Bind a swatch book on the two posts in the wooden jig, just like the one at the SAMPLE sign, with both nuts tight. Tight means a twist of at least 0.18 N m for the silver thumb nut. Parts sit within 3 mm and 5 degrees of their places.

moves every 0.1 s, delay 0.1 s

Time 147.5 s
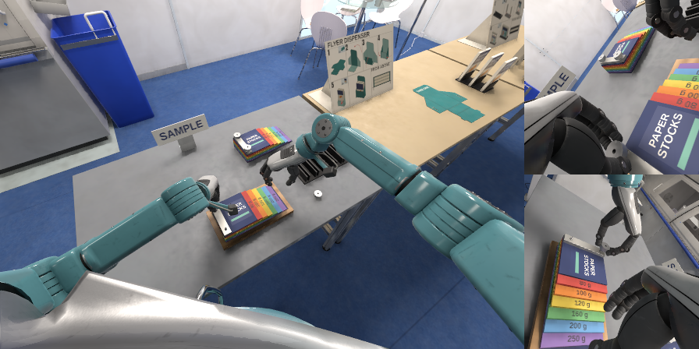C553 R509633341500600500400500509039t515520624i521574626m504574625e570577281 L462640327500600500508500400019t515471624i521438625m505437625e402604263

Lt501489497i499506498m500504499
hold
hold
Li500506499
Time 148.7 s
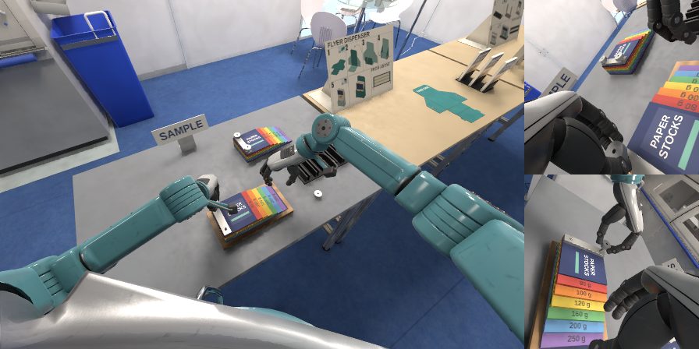C553 R509633341500600500400500509039t515520624i521574626m504574625e570577281 L462638327500600500508500400019t516471624i521438626m504437625e402604263

hold
L500501500
L500503500
L501505500
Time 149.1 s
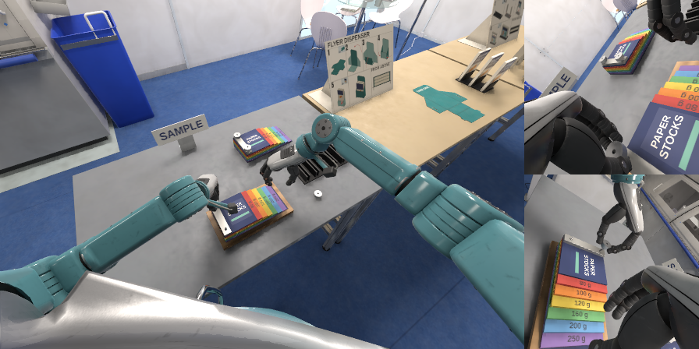C553 R509633341500600500400500509039t515520624i521574626m504574625e570577281 L462638327500600500508500400019t516471624i521438625m504437625e402604263

L501506500
L500506500
L500505500
L500504500
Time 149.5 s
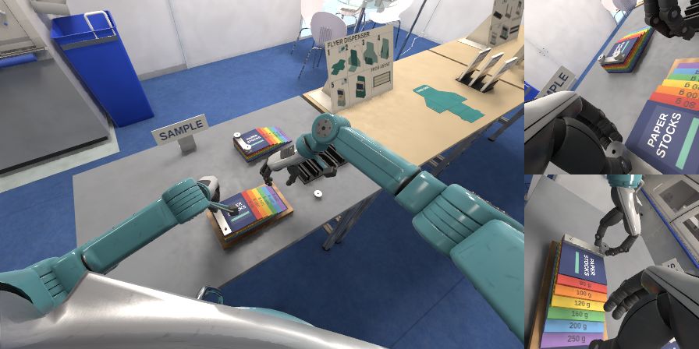C553 R509633341500600500400500509039t515520624i521574626m504574625e570577281 L462641327500600500508500400019t516471624i521438625m504437625e403604263

hold
hold
L500501499500512500500
L500501499500527501500t501488497i500506498
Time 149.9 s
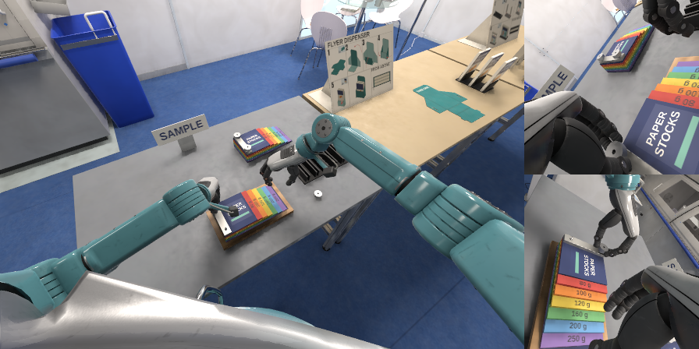C553 R509633341500600500400500509039t515520624i521574626m504574625e570577281 L462641327500600500508500400019t516471624i521438625m504437625e403604262

L500500499500543501500
L499500499499554500500t500486496i500508498m500505499
L499500499499556499500t500484495i500509497m500505498
L499500500499553499500t501482494i499510497m500506498
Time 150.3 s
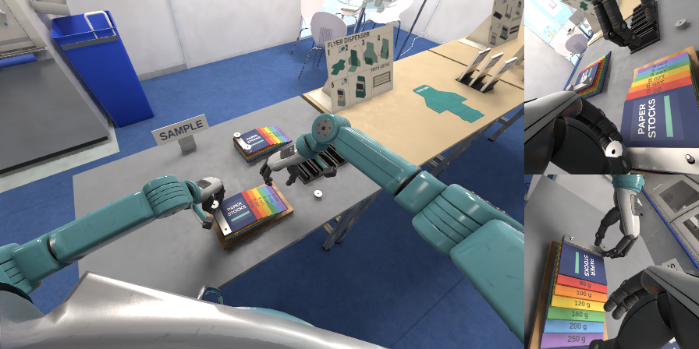C553 R509633341500600500400500509039t515520624i521574626m504574625e570577281 L462642326499600500453500412018t516470624i521438625m504437625e388592267

L499500500500549499500e486458534
L499500501500546499500e495462536
L498500502500544500500
L498500503500547500500
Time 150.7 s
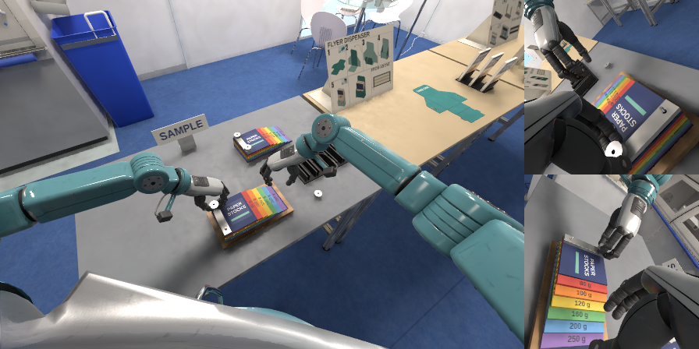C553 R509632340500600500400500509039t515520624i521574626m504574625e570577281 L462642326499600501406500465017t517470624i521439625m504438625e382575280

L499500501499551499500
L500499501499555499500t498483495
L500499502500559500500
L501499501500561500500
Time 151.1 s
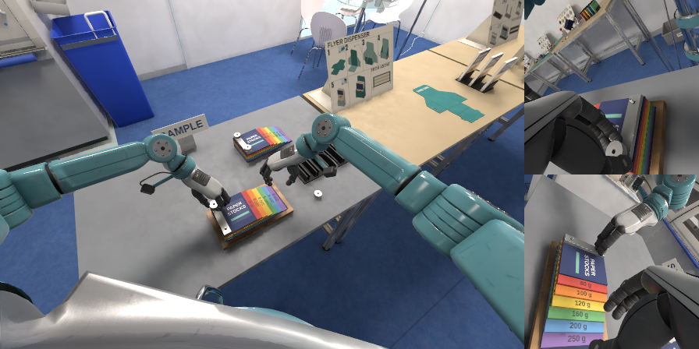C553 R509632341500600500400500509039t515520624i521574626m504574625e570577281 L461642326500600500407500536017t517470624i521438625m504437625e390576290

L501499501500562501500e547497534
L501499501500556501500t499491498i500505499m500503499
L502499501500544501500t500499500i500499500m500499500e533493521
Lt500501500i500499500
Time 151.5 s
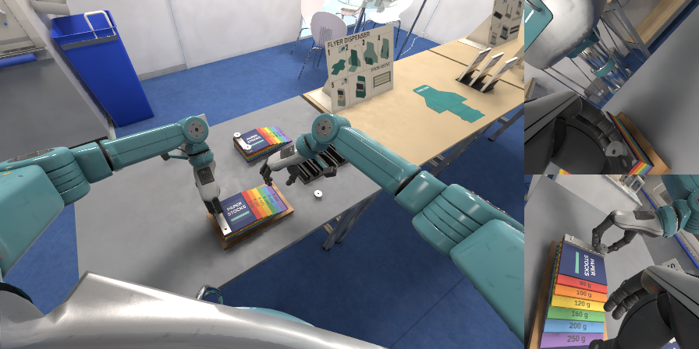C553 R509633340500600500400500509039t515520624i521574626m504574625e570577281 L460642326501600500466500594018t517470624i521438625m504438625e408576303

L502499500500495501500t500501500i500498500m500498500
L501499500500470500500t499501500i500498500m500497500
L501500499500451500500t499502500i500497500m500497500
L500500499500442500500t499503499i500496500m500496500
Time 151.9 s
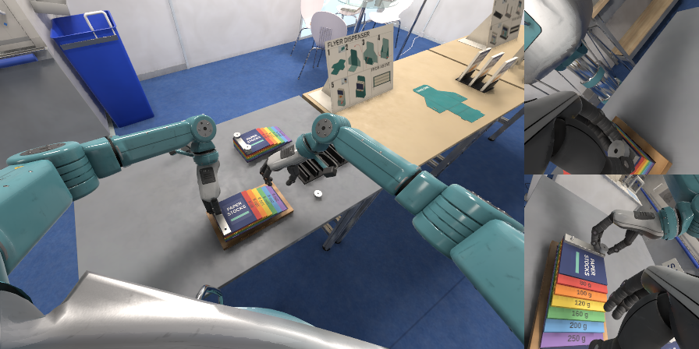C553 R509632340500600500400500509039t515520624i521574626m504574625e570577281 L461641326500600500465500594022t518473625i521436626m504436625e408575303

L500500499500439500500e455495469
L500500500500442500500
L500500500500447499500t499500500i500499500m500499500
L500500500500450499500i500499500m500499500
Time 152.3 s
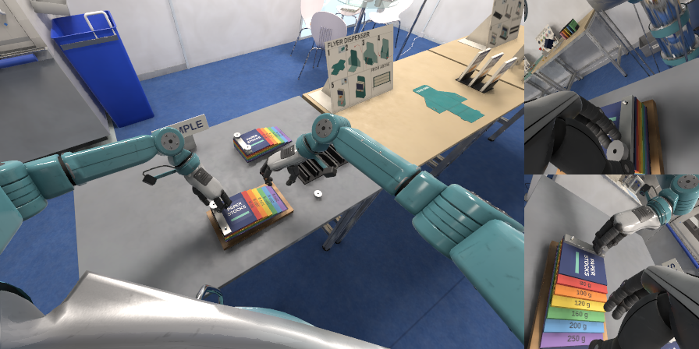C553 R509633341500600500400500509039t515520624i521574626m504574625e570577281 L461642326499600500406499535029t517476624i521432626m504432625e390574291

L500500500501453499500t499500501
L501500499501456499500t499500500e486507476
L503500498500456499500t499500500e495525469
L502500499500452500500e505541463
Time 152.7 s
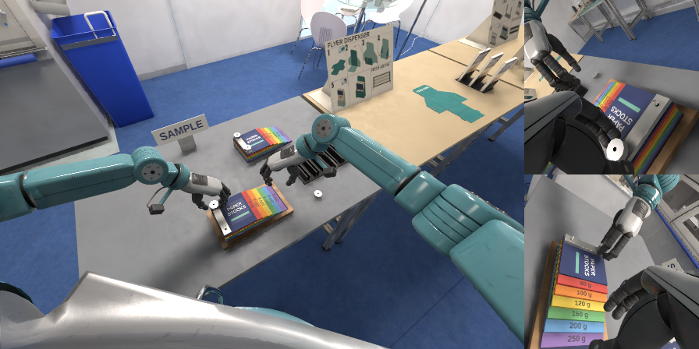C553 R509633341500600500400500509039t515520624i521574626m504574625e570577281 L461642326499600500405500467030t516476624i521431626m504431625e381573281

L500500501501447501500t499498500i500503500m500502500
L499500502501443501500t500496500i500506500m500504500
L499499503501441500500t500496500m500504500
L499499501501449500500t500496500i500505500m500504500
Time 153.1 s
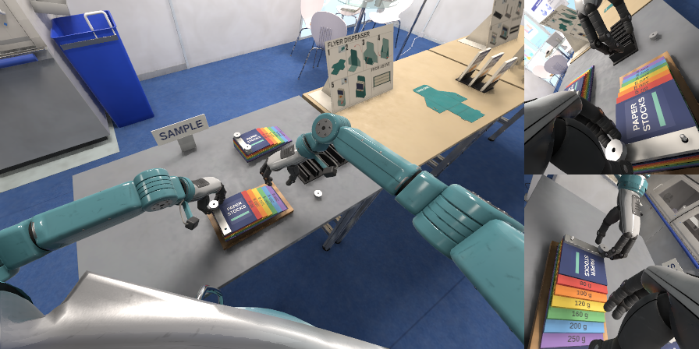C553 R509632341500600500400500509039t515520624i521574626m504574625e570577281 L461641326500600499452499412026t515474624i521434626m504433625e387590268

L499500500501463501500t500496500i500501499m500504500
L499501499500490502500t500499500i500504499m501500500
L500501499500516502500t501492498i499508498m500501499
L500501499500539501500t501488496i499511497m500502498
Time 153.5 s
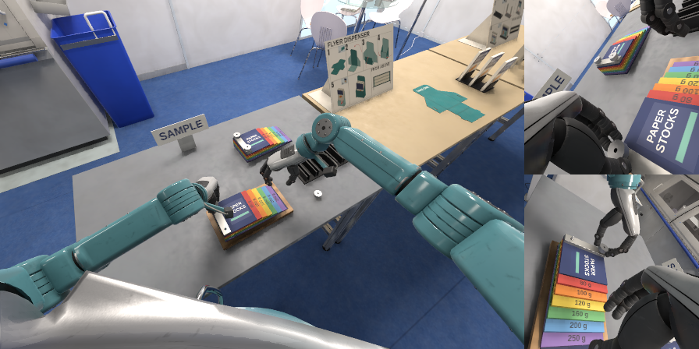C553 R509632340500600500400500509039t515520624i521574626m504574625e570577281 L461641327500600500501500400021t515472624i521435626m504436625e398602263

L500501499500554500500t501487496i499512497m500504499
L500501498499557500500t501486496i500513496
L500501498499554500500t502484495i500514495m501504499
L500501499499550499500e487459532
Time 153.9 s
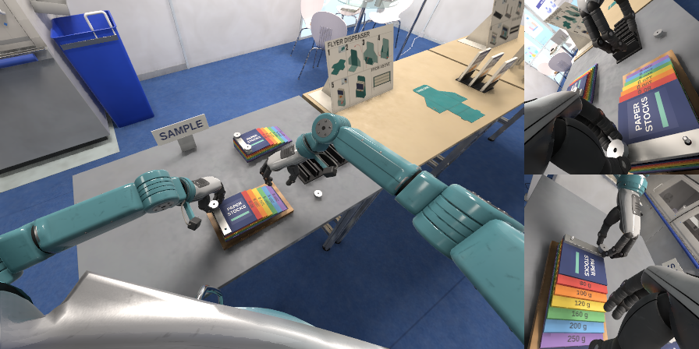C553 R509632341500600500400500509039t515520624i521574626m504574625e570577281 L461641326499600501438500421019t515470624i521436626m504437625e384587270

L499500500499547499500i499512496e496463534
L498500501500544499500
L498500501500546499500
L499500501500550500500
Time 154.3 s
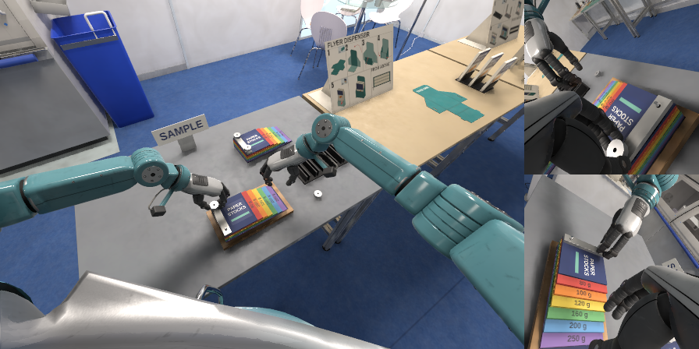C553 R509633341500600500400500509039t515520624i521574626m504574625e570577281 L461642326499600501402500479018t516470624i522437625m504437625e382574282

L500500501499555500500
L500500501499558500500
L500500500500561500500e544503535
L500500500500562501500
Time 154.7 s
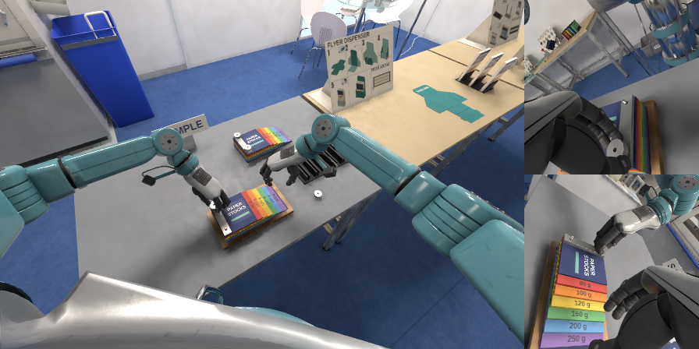C553 R509633341500600500400500509039t515520624i521574626m504574625e570577281 L461642326501600500416500553018t516469624i522437625m504437625e394577293

L500500500500556501500t500492498i499507498m500502499e542494529
L500499500500544501500t500499500i500501500m500501500
L500499500500524501500t500501500i500499500m500499500
L500500500500497501500t500501500i500498500m500498500
